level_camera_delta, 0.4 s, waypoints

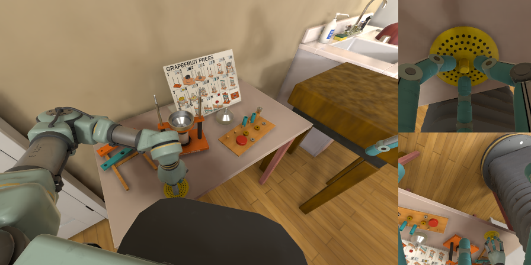R 423 260 149, 0 100 0, -88 0 -48, 142, tips 0 -82 147, 71 41 147, -71 41 147. L -90 568 262, 0 100 0, 73 0 68, 24, tips 0 21 146, 18 -10 147, -16 -9 147. Base. Camera 599, 0 73 68, 100 0 0

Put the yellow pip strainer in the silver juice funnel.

R500500500 L500508500500500500486t500494500i494504500m508505500 B500500500
